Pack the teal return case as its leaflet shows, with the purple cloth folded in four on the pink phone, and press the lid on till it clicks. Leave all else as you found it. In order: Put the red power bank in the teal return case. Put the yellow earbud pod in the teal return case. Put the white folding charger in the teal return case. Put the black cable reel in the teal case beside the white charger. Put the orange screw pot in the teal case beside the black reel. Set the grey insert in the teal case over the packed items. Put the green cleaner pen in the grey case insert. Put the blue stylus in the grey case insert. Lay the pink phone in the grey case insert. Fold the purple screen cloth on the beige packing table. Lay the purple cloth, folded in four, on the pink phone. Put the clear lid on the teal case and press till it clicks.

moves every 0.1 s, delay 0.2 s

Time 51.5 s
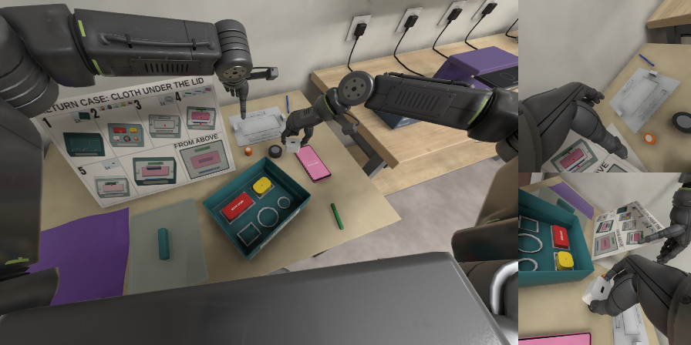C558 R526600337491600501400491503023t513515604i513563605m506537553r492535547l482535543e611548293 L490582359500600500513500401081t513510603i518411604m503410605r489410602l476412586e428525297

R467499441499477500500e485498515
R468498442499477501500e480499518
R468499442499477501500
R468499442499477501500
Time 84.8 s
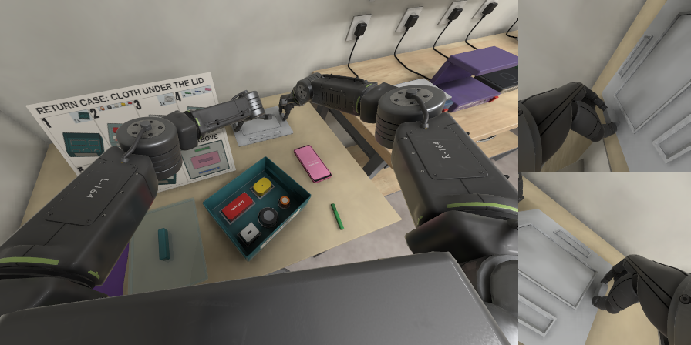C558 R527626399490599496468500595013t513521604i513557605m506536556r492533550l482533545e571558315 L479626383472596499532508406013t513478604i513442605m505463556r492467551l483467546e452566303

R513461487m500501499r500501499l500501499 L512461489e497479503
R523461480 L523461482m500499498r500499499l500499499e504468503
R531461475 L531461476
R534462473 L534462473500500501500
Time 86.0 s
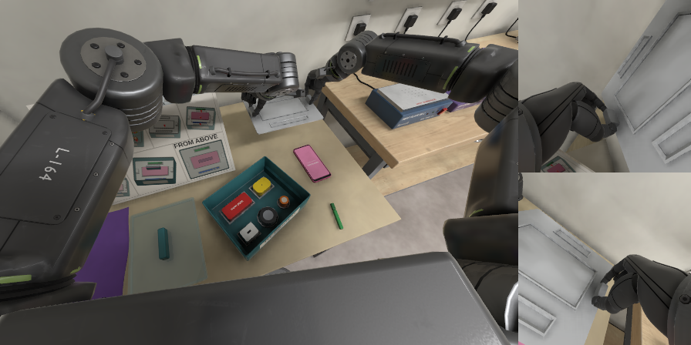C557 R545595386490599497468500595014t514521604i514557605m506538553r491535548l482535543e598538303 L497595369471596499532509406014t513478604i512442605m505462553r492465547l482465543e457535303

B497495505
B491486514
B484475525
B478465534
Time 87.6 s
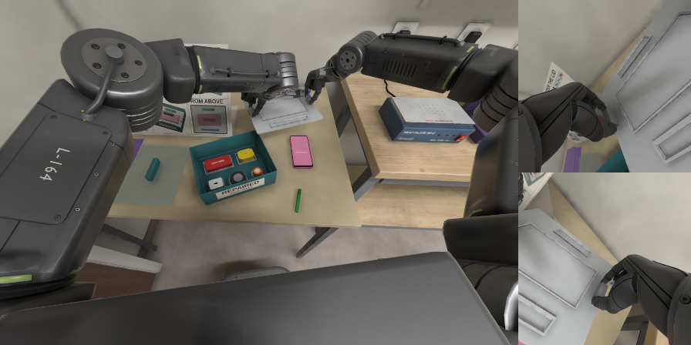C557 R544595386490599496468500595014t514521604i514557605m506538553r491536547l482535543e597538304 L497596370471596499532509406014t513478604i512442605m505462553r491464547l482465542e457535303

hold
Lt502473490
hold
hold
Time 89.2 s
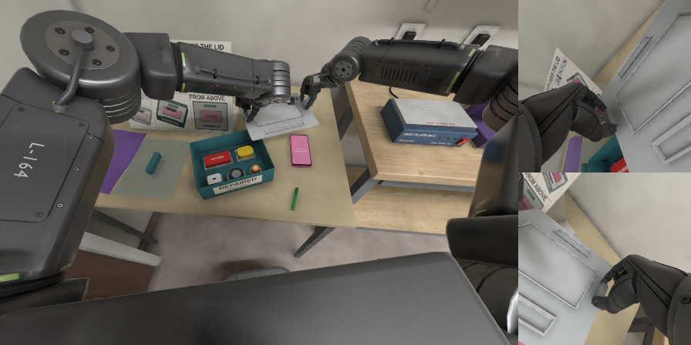C558 R539597378490599497468500595014t514521604i513557605m506538553r491536547l482535543e599537302 L492597362471596500532509406014t512479604i512442605m505462553r491464547l482465542e450530302

R470506461 L470506461e479477489
R470506461 L469506461e475486491
R470505462 L469506461e474489491
R472505465 L472506464e476492492
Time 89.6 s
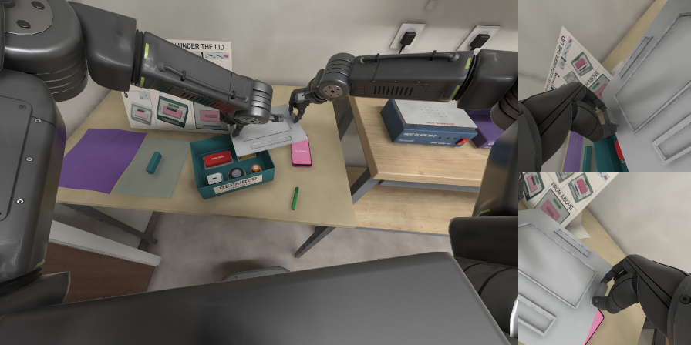C558 R529599365490599497468500595014t513521604i513557605m506538553r491536547l482535543e600536301 L481599349471596500531509406014t512478604i512442605m505462553r491464547l482465542e442519298

R481503475 L480504474e484495494
R490502486 L490502486e492498497
L496500494
hold
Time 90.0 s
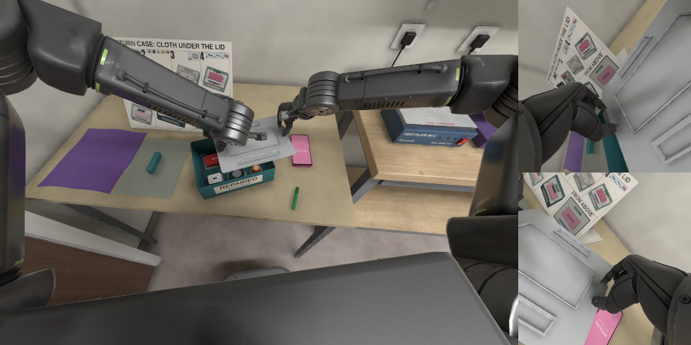C557 R520601353490599497468500595014t514521604i513557605m506538553r491536547l482535543e599536303 L472601337471596500532509406014t512479604i512442605m505462553r491464547l482465542e434515295

hold
R499499498
hold
hold
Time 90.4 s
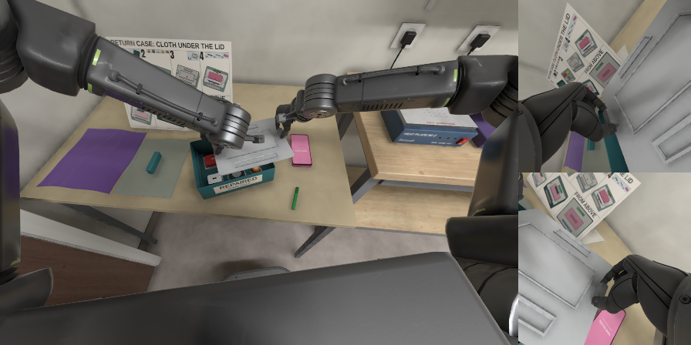C558 R519601352490599496468500595014t514521604i514557605m506538553r491536547l482535543e598536303 L471601336471596499532509406014t512479604i512442605m505462553r491464547l482465542e434515295

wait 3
R487500495 L487501494
R474502490499500499500 L474503490500500499500e483493492
R463503487 L463505487499500499500e480487487
R462504486499500499500 L461506487499500499500e479489487
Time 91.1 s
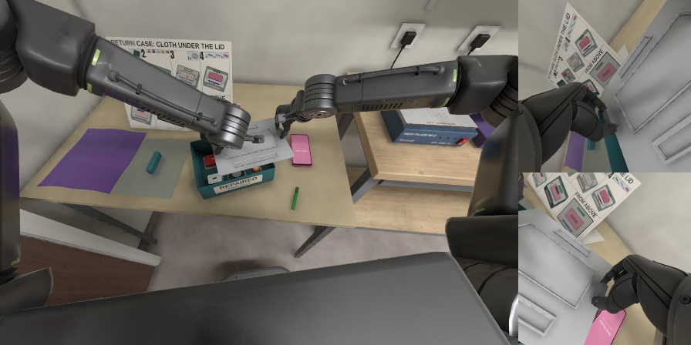C558 R518601351490599496468500595014t514521604i514557605m506538553r491536547l482535543e597536303 L470601335471596499532509406014t512479604i512442605m505462553r491464547l482465542e433515294

R470506489 L470507489
R482509492 L482509492
R492510496 L492510496
R498510498 L498510498
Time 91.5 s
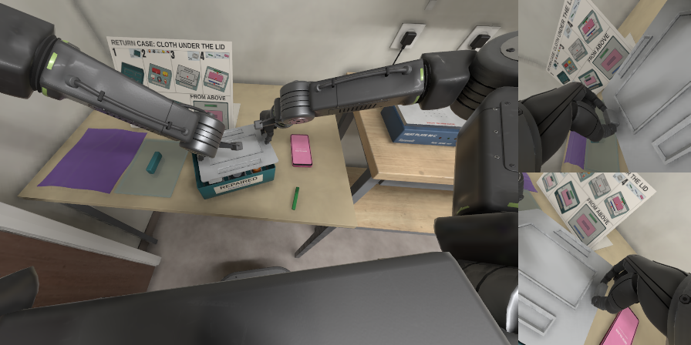C557 R506603347491600495468502595014t514521604i514557605m506538553r491536547l482535543e588536309 L458604331473596498532508406014t512479604i512442605m505462553r491464547l482465542e426512290

R500509499 L500509499
R500508499 L500509499
R500507499 L500508499
R500506499 L500506499
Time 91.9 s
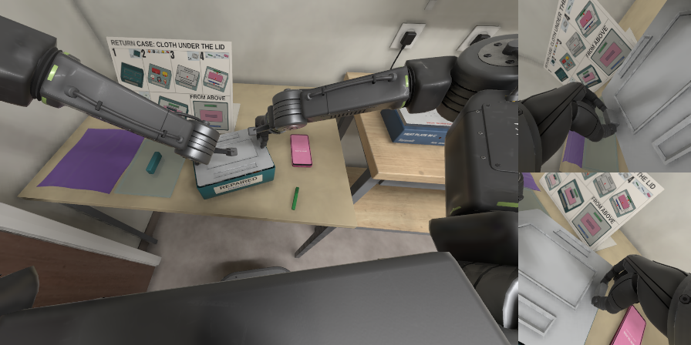C558 R504607346491599495468502595014t514521604i514557605m506538553r491536547l482535543e585538311 L456608330472596498532507406014t512479604i512442605m505462553r491464547l482465542e424514291

R500505499 L500504499
hold
L500501499
hold
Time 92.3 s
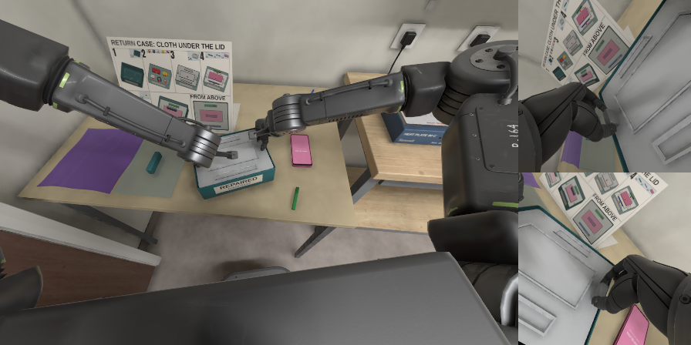C558 R504610347491599495468502595014t514521604i514557605m506538553r491536547l482535543e585540311 L456610330472596498532507406014t512479604i512442605m505462553r491464547l482465542e425516292

hold
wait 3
R500500499
hold
Rt503529488
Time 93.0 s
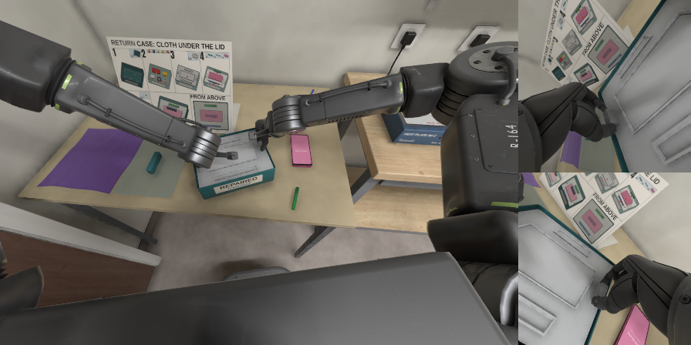C558 R504610347491599495468502595014t514521604i514557605m506538553r491536547l482535543e585540311 L456611331472596498532507406014t512479604i512442605m505462553r491464547l482465542e425516293

R500499499
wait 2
R500505499 L500505499
R500511499 L500511499
R500515499 L500515499
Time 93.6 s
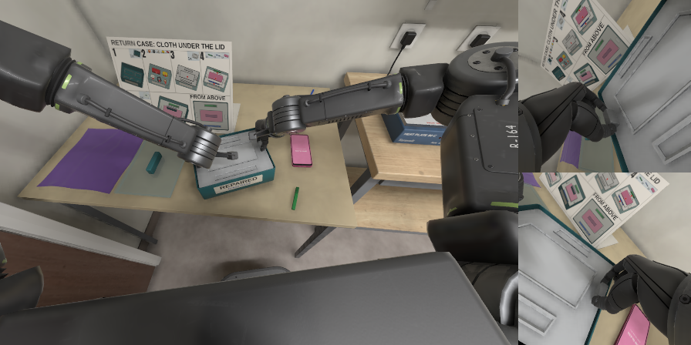C558 R504610347491599495468502595014t514521604i514557605m506538553r491536547l482535543e585540311 L456611331472596498532507406014t512479604i512442605m505462553r491464547l482465542e425516293

R500514499e496506503 L500515499e505511507
R500512499 L500512499e505509506
R500509499 L500510499e504508505
R500506499 Le502505503
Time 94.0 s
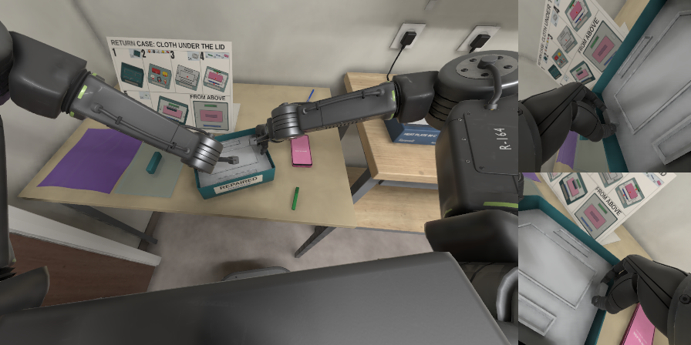C558 R504616347491599495468502595014t514521604i514557605m506538553r491536547l482535543e585543312 L456616331472596498532507406014t512478604i512442605m505462553r491464547l482465542e426520294

hold
hold
hold
Rt502522493i503478492 L500501499t503479493i504522492
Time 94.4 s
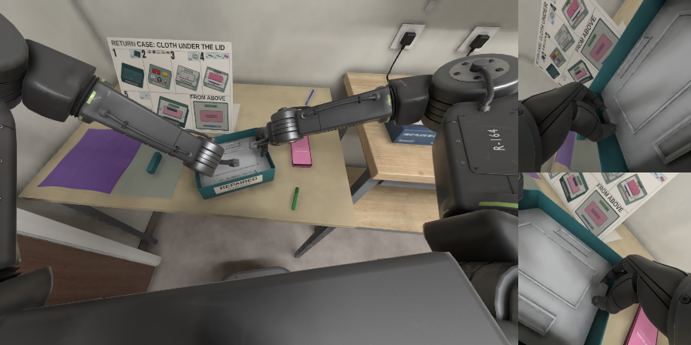C557 R504618347491599495468502595014t514521604i514558605m506538553r491536547l482535543e584544312 L456618331472596498532508406014t512479604i512442605m505462553r491464547l482465542e427522296

Rt501508498i501492498 Lt501493498i501508498
Rt500499500i499500500 Lt500501500i500499500
Rt500499500i499501500 Lt500501500i500499500
Rt500499500i500502500 Lt500502500i500499500
Rt500499500i500502500 Lt500502500i500498500
Rt500494500i500505500m500500501r500499501l500499501 Lt500507500i500495500m500500502r500501501l500500501
Rt500492500i500507500m500500502r500498503l500500502 Lt500507500i500493500m500501505r500502503
Rt499494500i499505500m499499506r500499505l500499503 Lt501505500i500496500m500502506r500501505l500501503
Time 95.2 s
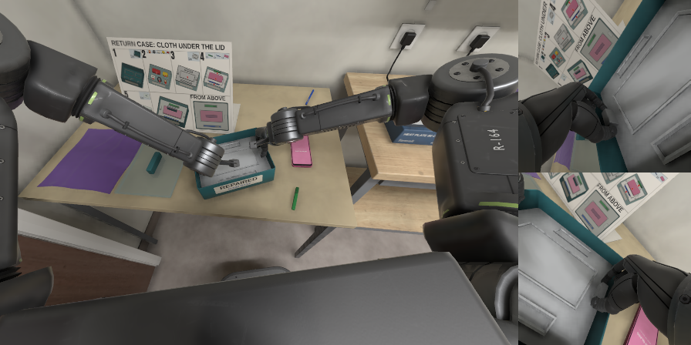C557 R504618347491599495468502595018t514518605i513561606m506538553r491536547l482535543e584544312 L456619331472596498532507406018t512482604i512439605m505462553r491464547l482465542e427522296

Rt499498500m499499510 Lm500501506l501502505
R500498499m499499507r500500502l501498504 L500497499m500500505r500500502
R500488499m500500507r500500502 L500488499r500500502l500500502
R500476499m500501506 L500475499l500500501
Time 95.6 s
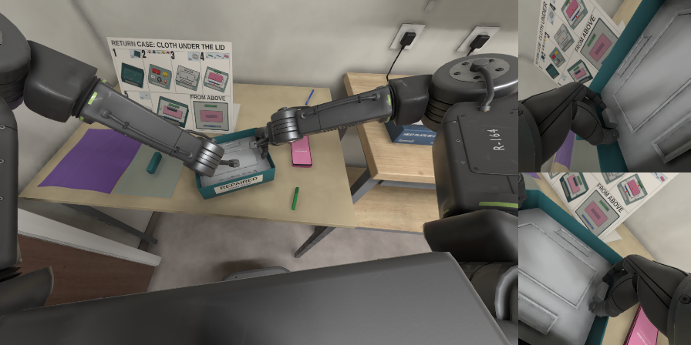C557 R504618347491599495468502595028t513511605i513567606m505537559r491534551l481534546e584544312 L456619331472596498532507406026t512488604i512434605m505464559r491466551l482466546e427522296

R501465497500499500500m500500501r500500502l500500502 L498460498500500499500r500500502l500500501e490472482
R504460494499497500500r500500502 L495450497500502499500l501501502e484465474
R509469486498491502500m500500497 L488443495499505497500r500500502l500500501e471462463
R515483479497484503500 L481441493499509495500l500500501e456468452
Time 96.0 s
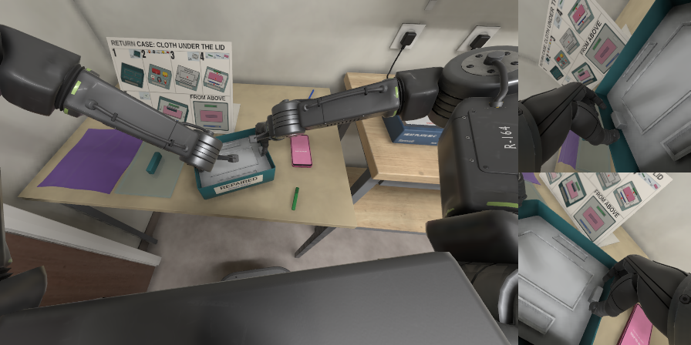C558 R504611347491599495468502595028t513512605i512567606m505537566r491534554l482533549e585541311 L456611330472596498532507406027t512488604i512434605m505464562r491466553l482467548e425517293

R519495473497480504500 L476441491498511493500e440485445
R521499471496478504500 L476445491499512493500e435504447
R521500471496478504500 L482461494499508495500e452511463
R521500471496477505500 L490480496
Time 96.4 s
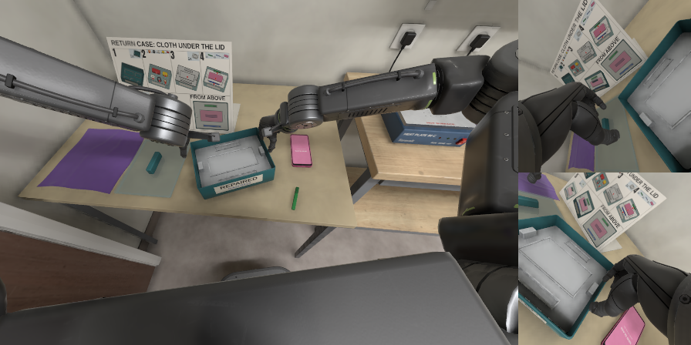C557 R508603341489599491453503588028t513512605i512567606m505537563r491534555l482533550e594536306 L451591329478597499524505403027t512488604i512434605m505464562r491466555l482467550e411505277

R522501472495477505500 L497494499
R523501472495478505500
R523501471495478504500
R522501470496478504500
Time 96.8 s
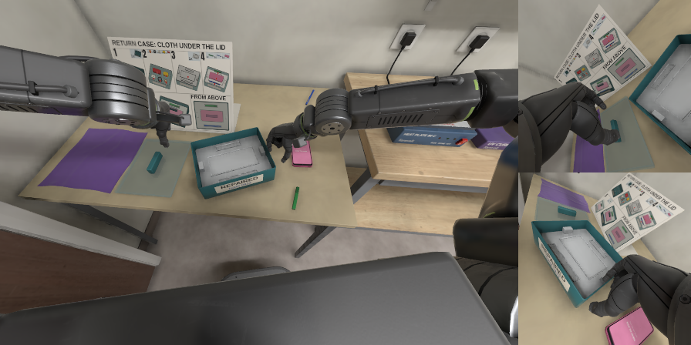C557 R516604330488598483431504572028t513512605i512567606m505537563r491534555l482533550e606537298 L446581328482598500517503401027t512488604i512434605m505464562r491466555l482467550e399508267

R521501470496477504500
R521503471495477504500
R520513473495478504500
R518524475496481504500
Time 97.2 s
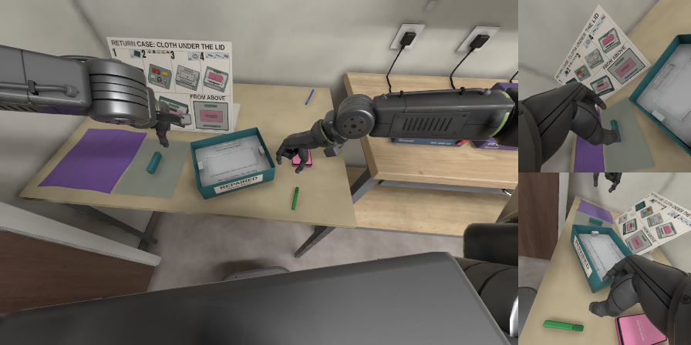C557 R524604320488596475414503551028t513512605i512567606m505537563r491534555l482533550e614541289 L446581328482598500517503401027t512488604i512434605m505464562r491466555l482467550e399508267

R512534482497486503500e503515498
R507536489e496512505
R503527495499497500500
R501515497
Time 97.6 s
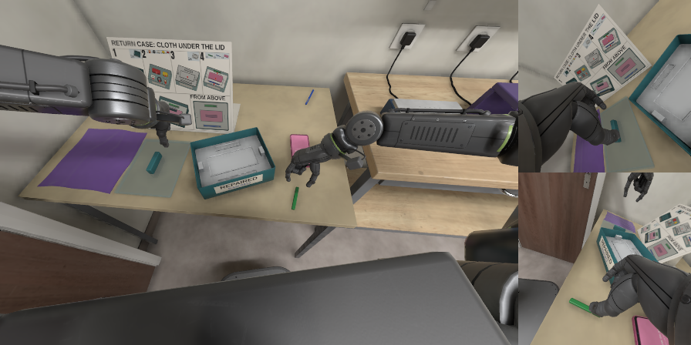C557 R530611311490594468404500529028t513512605i512567606m505537563r491534555l482533550e618547285 L446581328482598500517503401027t512488604i512434605m505464562r491466555l482467550e398508267

hold
hold
hold
hold
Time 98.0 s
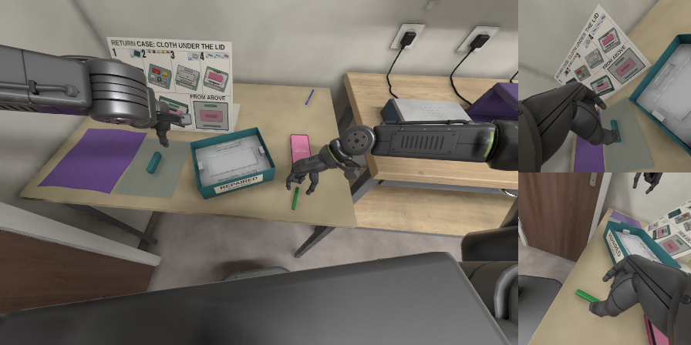C557 R531618310491594467404500527028t513512605i512567606m505537563r491534555l482533550e617549286 L446581328482598500517503401027t512488604i512434605m505464562r491466555l482467550e399508267

R499510499t500503500i500497500
R498520499500499500500t500505500i500495500
R499524498t500505500i500495500
R499521499t500505500i500495500
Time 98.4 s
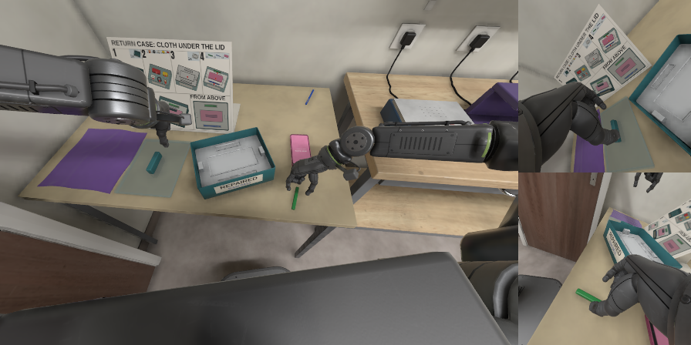C557 R531620310491594467404500527025t513513605i512565606m505537563r491534555l482533550e617549286 L446581328482598500517503401027t512488604i512434605m505464562r491466555l482467550e399508267

R500517499501500500500t500504499i501494499m500500499
R500515499t501513497i502485497m500500497r500500499l500500498
R500509499t500503499i500496499m501500500r500500501l501500500
Rt499497501i499504501m500500501r500500501
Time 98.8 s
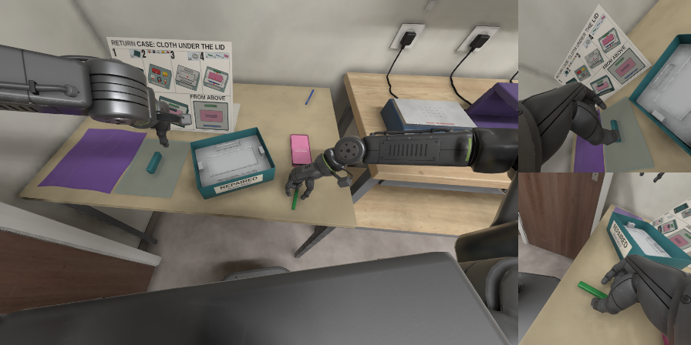C557 R531628310491594467403500526015t513519604i513558605m505537562r491534555l482533550e615553289 L446581328482598500517503401027t512488604i512434605m505464562r491466555l482467550e399508267

Rl500500501
hold
R500500499i499503500
Rt500502500i500498500
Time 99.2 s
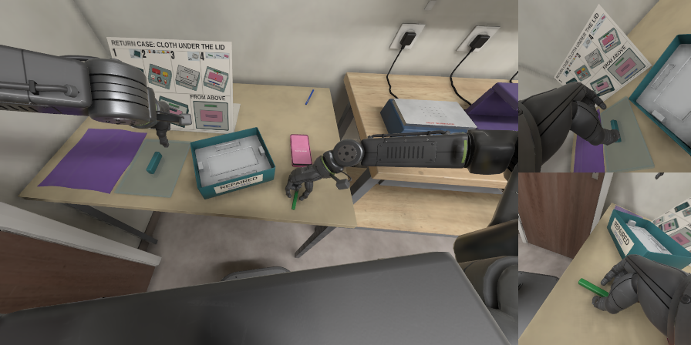C557 R531629310491594467403500526014t513521604i513558605m505537562r491534556l482533550e615554289 L446581328482598500517503401027t512488604i512434605m505464562r491466555l482467550e399508267

Rt500505500i500495500
hold
Ri500494500
Rt499504500i500494500
Rt499504500i500494500
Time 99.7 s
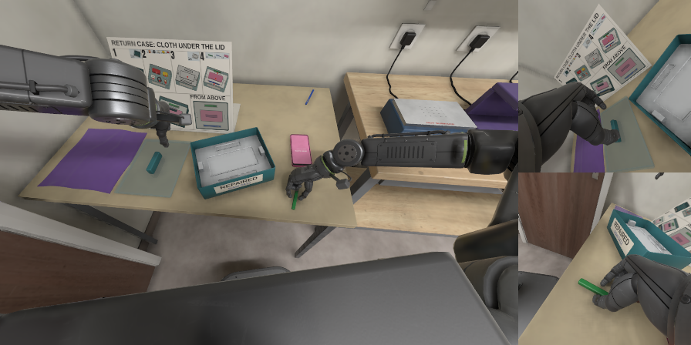C557 R531629310491594467403500526009t513525604i513555606m505537562r491534556l482533550e615554289 L446581328482598500517503401027t512488604i512434605m505464562r491466555l482467550e399508267

Rt500504500i501493500
Rt500504500i501493500 L500499499
hold
Rt500504498i501493497r500500499
